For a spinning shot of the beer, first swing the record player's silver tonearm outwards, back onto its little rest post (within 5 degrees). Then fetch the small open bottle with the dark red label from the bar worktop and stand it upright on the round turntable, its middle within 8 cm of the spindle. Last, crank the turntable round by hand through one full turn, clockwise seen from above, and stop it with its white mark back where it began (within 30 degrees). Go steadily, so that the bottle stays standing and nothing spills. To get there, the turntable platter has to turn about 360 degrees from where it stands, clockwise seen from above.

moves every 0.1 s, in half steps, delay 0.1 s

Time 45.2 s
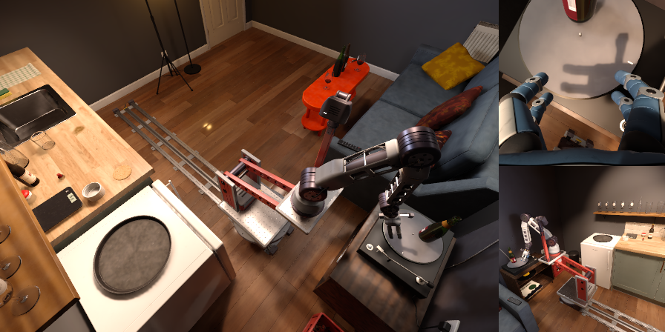C554 R680799362546588489476500403100t518442646i518558647m482558647r482442647e635650374

Rt500553506i500469509m500469509r500531509
Rt500573494i500459508m500460508r500542508
Rt500572479i500461504m500464504r500538504
Rt500551477i500470499m500476500r500522501
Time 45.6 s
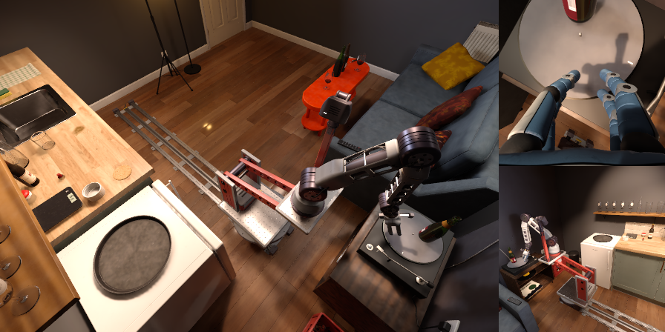C554 R680799362546588489476500403010t518503651i518529656m482528656r482471657e635650374

Rt500526484i500486499r500507500
Rt499512492i500489499m500494499r500502499
Rt497506495i500476491m500488491r500506493
Rt490492500i500475475m500494476r500508477
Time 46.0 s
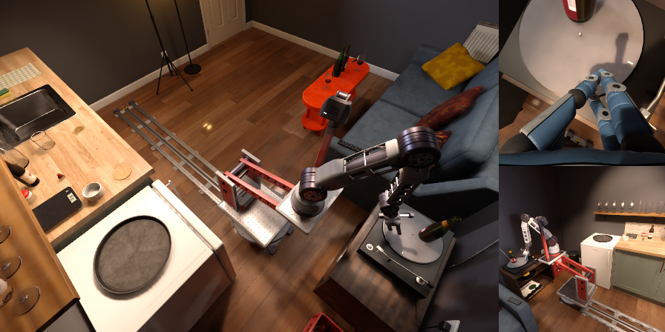C554 R680799362546588489476500403000t518522644i518531658m482510655r482486656e635650374

Rt485482501i500481458m500498460r500504459
Rt486480501i500486456m500508461r500502458
Rr500498474
Rt496492500i500503490r500500487
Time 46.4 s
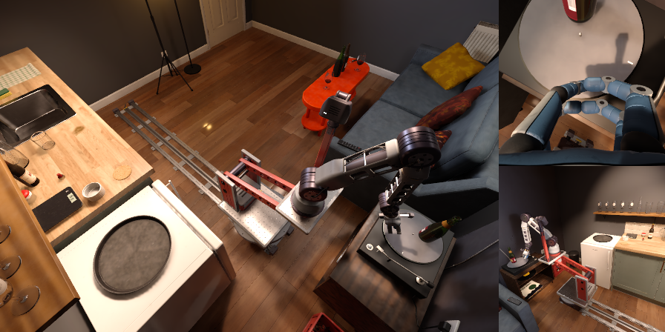C554 R680799362546588489476500403000t503504646i518510617m482507615r482492616e635650374

Ri500502497m500503497r500496496
Rt499499500i500500498m500501499
R500508500t500501500
R500522502
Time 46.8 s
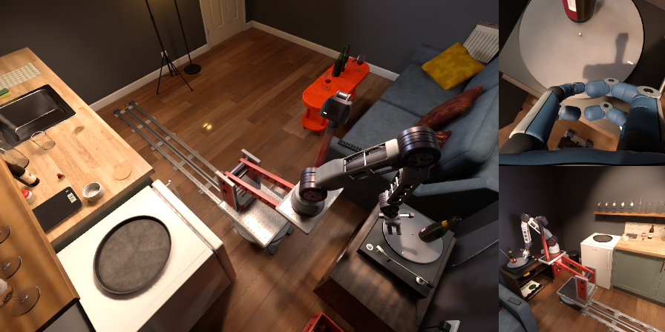C554 R680799362546588489476500403000t500499646i518512610m482511609r482490609e635650374

R501536504500498502500t500501500
R501546504t500500501
R501546504i500499499
R502538502
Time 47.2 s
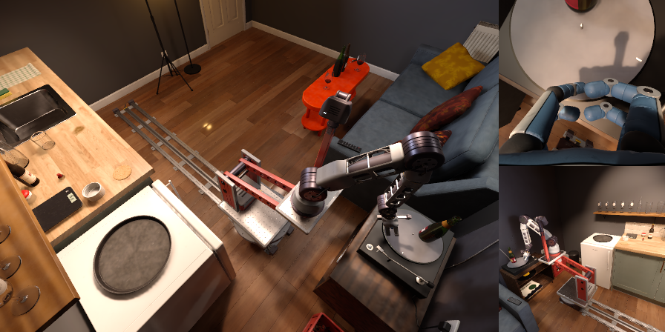C554 R680806362545588489477500403000t500500646i518512609m482511609r482489609e641655373

R502526502
R500522500
R500516500
hold
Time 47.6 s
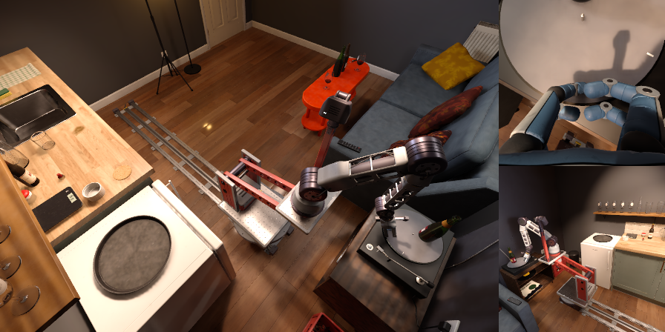C554 R681812363546588489477499403000t501504645i518511608m482511609r482489609e646661372

R498510500502500500500t499495502
Rt499494503
R498508500t498493504
hold
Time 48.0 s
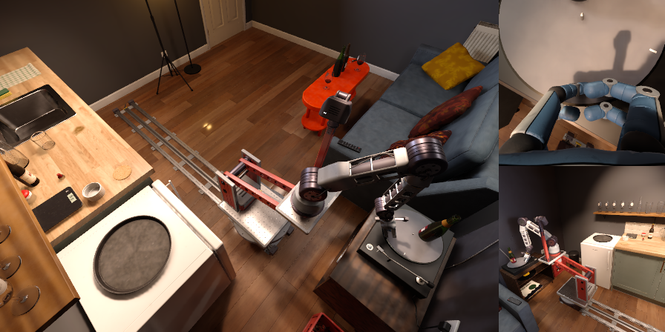C554 R681812363546588489477500403000t502507643i518511608m482511609r482489609e646662371

R501508508500498500500t498490505
R505508523500494502500t498489505
R512508540502490502500t498488506
R521508552501486504500t498486506
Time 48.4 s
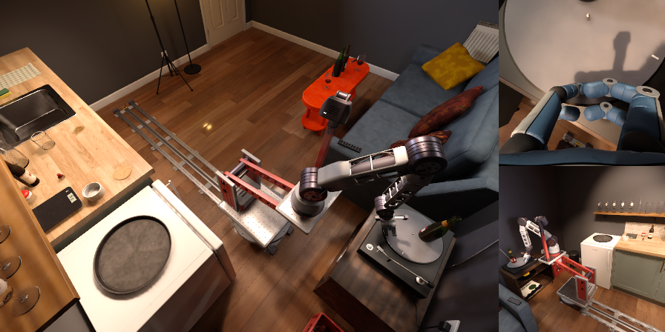C554 R681812364546588489479500402000t501507644i518511608m482511609r482489609e647661373

R534508558501484506500t498485506
R548510562501484508500t499485506
R558510557502486512500
R565512550502486514500t499487505
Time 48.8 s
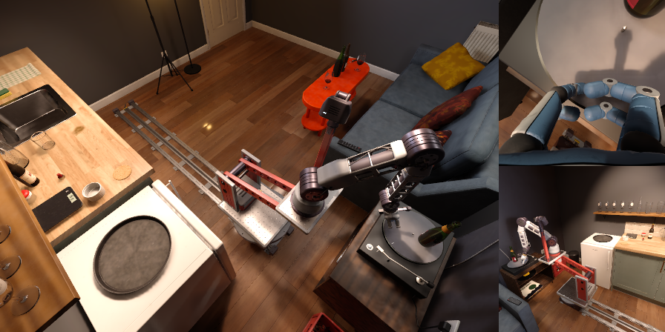C554 R689811377543590495489499401000t499501646i518511608m482511609r482489609e647661381

R571510539502490516500t500486505
R577510529502492516500
R580510518499496518500
R582510508499498518500t499489504
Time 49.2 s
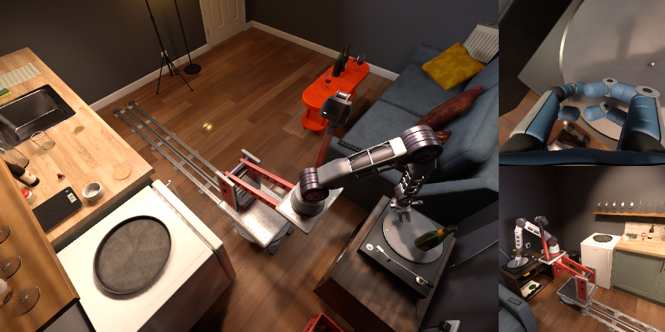C554 R704812384534594499496500400000t500499647i518511608m482511609r482489609e649662386

R581510498499500518500t499490504
R581510486499502518500
R579508473501504518500t499490504
R574510462502506516500
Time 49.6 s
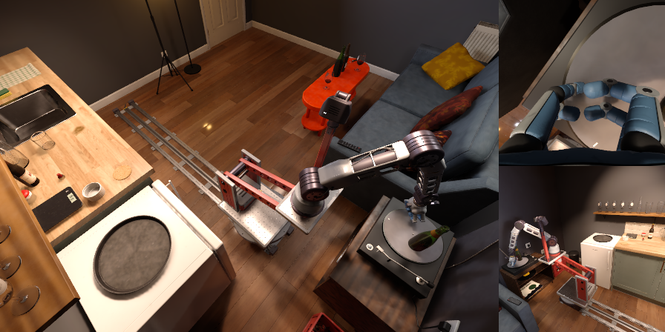C554 R718812383524597499496500400000t500499647i518511608m482511609r482489609e654669386

R566510451500508514500
R559510444500510512500
R550510435501512510500t500491503
R541510427501512508500t500492503
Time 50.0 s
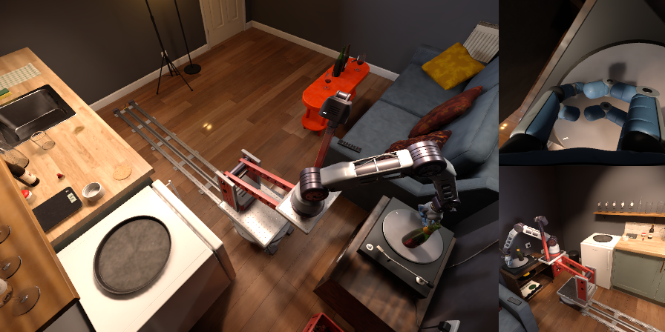C554 R733811372513599499490500401000t499498648i518511608m482511609r482489609e660678381

R528510421501512506500
R518512418499512504500t501495502
R504512416499514504500t501496502
R492512418499514504500t501498501
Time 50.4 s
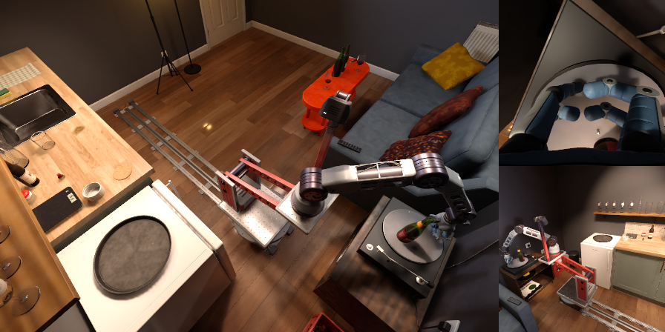C554 R738811357510600499482500402000t500496648i518511608m482511609r482489609e662684373

R480512418500514502500t500498501
R467512420500514500500t500499501
R456512427498514500500
R447510434498512498500t499497501
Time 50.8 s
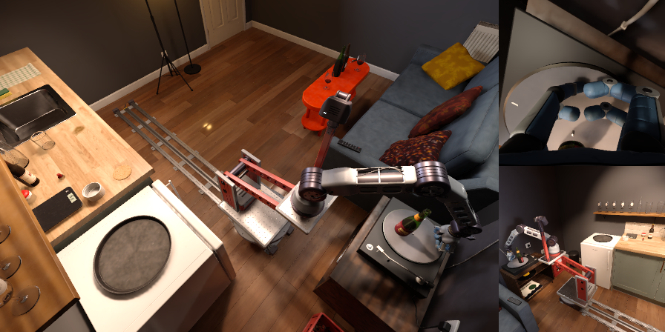C554 R735812343510600498473501404000t501499648i518511608m482511609r482489609e661685364

R438510442499512496500
R429510449499512494500
R425510463497512493500
R419510472495510491500
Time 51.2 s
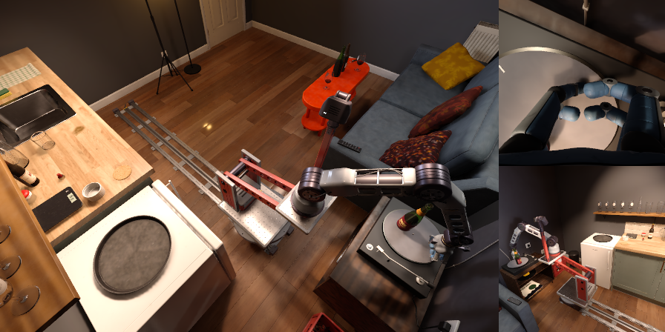C554 R722812330513599495464501407000t500502646i518511608m482511609r482489609e655679357

R415510484496508489500t500493503
R412510495496506487500
R414510508494504487500
R415510518494504487500t500493503
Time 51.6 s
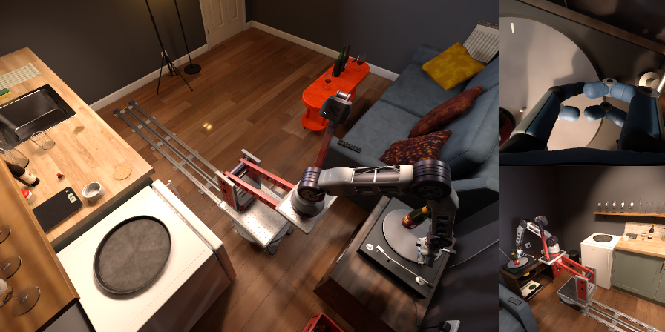C554 R706812328522597491459500409000t500501646i518511608m482511609r482489609e648670355

R419512530494500485500t500492503
R423512541494498485500
R430512552494496485500t499491504
R439510560496494487500
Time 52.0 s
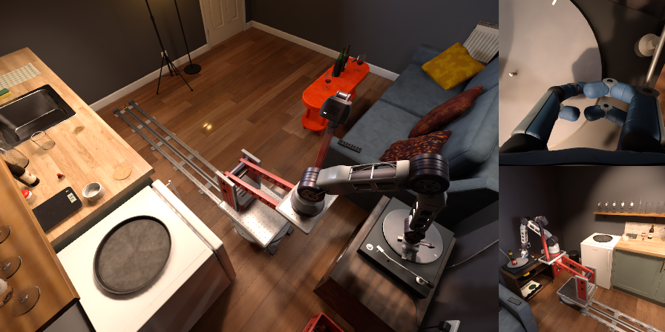C554 R692812333531594486459500409000t501502645i518511608m482511609r482489609e643663356

R448512567498490488500
R457512573497488490500t499490504
R466514578497484492500
R478514582497482493500
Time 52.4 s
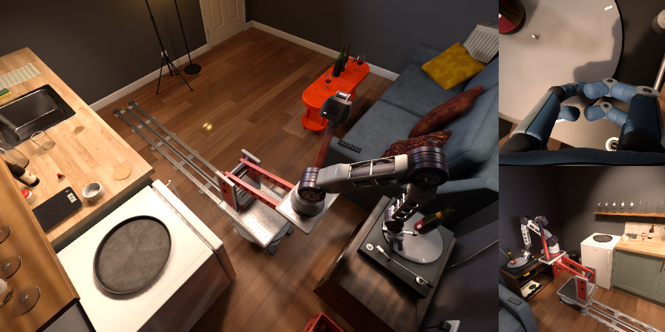C554 R682811347542590485465500406000t501501646i518511608m482511609r482489609e643661361

R490514579499482496500t499490504
R499514573500484498500
R504514557502486500500
R506514543502488502500t498489504
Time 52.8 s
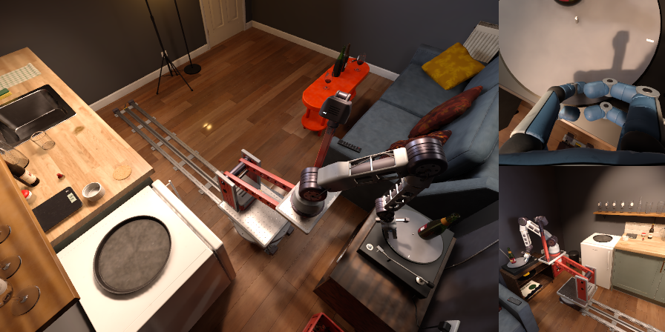C554 R681811362547588488476499403000t501501646i518511608m482511609r482489609e646661371

R504514527
R500514514502496502500t497489504
hold
hold
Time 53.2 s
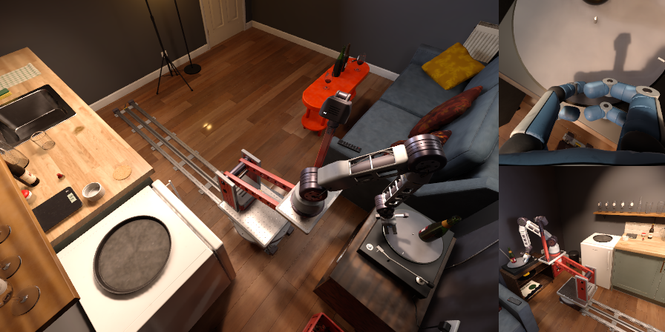C554 R682811367547588491481500402000t502501646i518511608m482511609r482489609e647661375

R496510501t496488504
R496492501
R496468501t496488503
R496432499500500500500t497493501
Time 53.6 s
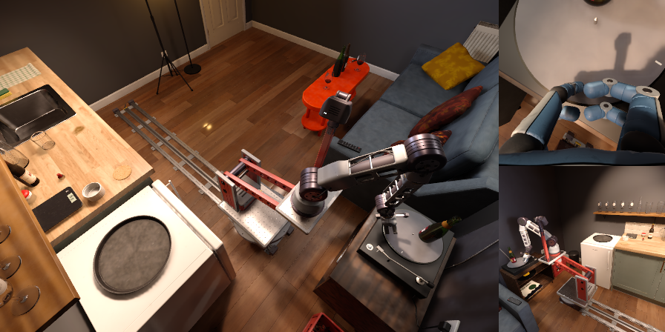C554 R682810367546588491481500402003t499493650i518511608m482511609r482489609e646660375

R498400500498500498500t501502499
R498384500t501505498
R498382500500500498500
R498384498500500498500
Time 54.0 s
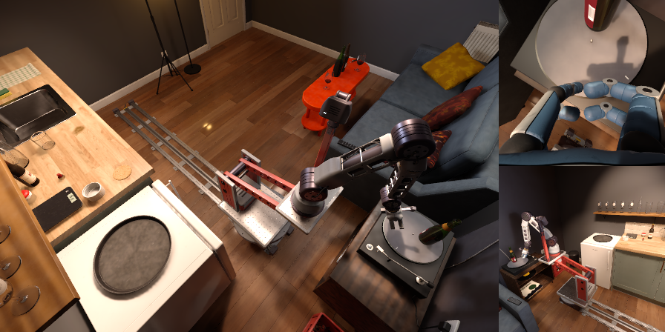C554 R682790367547588491481500402000t499496648i518511608m482511609r482489609e630646378

R498392500498500498500t501503499
R500414500498500498500
R500440500
R500470498
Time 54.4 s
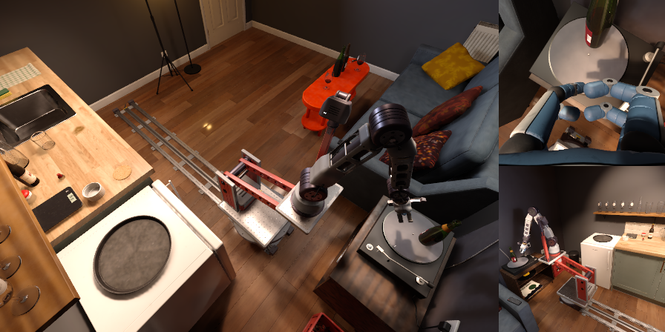C554 R682771367549587490481500402000t500500647i518511608m482511609r482489609e607633382

R500488500
hold
hold
Rt501496502i500501504m500501504r500500504
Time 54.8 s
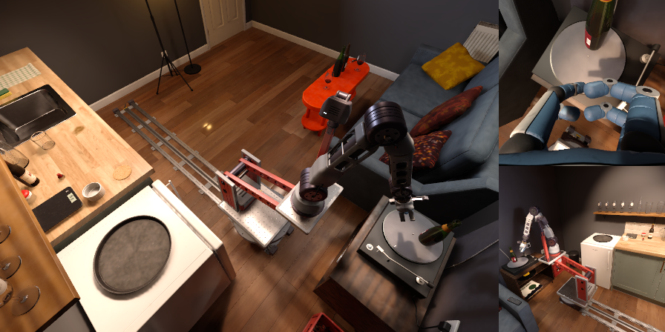C554 R682768367549587490481500402000t500500647i518511608m482511609r482489609e603632383

Rt505478507i500509521m500510521r500491521
Rt509456507i500533537m500534537r500467537
Rt513443502i500550534m500550534r500450534
Rt512449494i500553517m500553517r500447517
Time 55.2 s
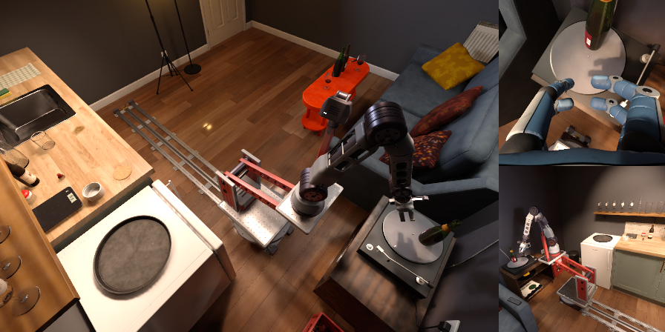C554 R682768367549587490481500402042t506470654i518528638m482529638r482471638e603632383

Rt508468493i500535503
Rt506483494i500517498m500517498r500483498
Ri500506499
hold
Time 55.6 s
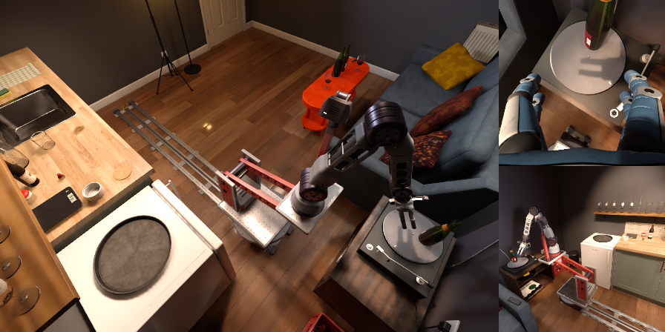C554 R682768367549587490481500402126t517428647i518573647m482573647r482427647e603632383

hold
hold
hold
hold
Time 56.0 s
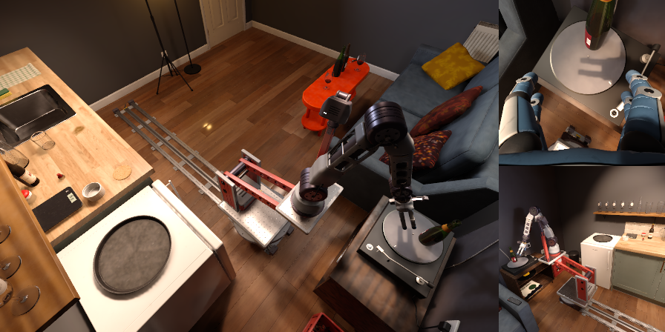C554 R682768367549587490481500402126t519426646i518574646m482574647r482426647e603632383

hold
hold
hold
hold
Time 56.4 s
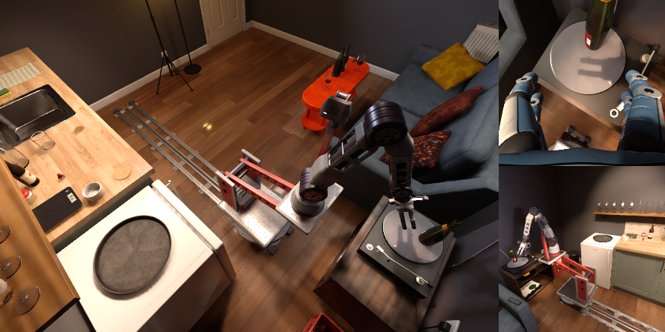C554 R682768367549587490481500402126t519426646i518574646m482574647r482426647e603632383

hold
hold
hold
hold
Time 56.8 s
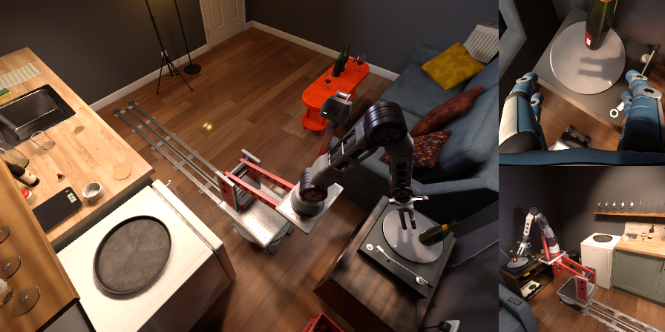C554 R682768367549587490481500402126t519426646i518574646m482574647r482426647e603632383

done
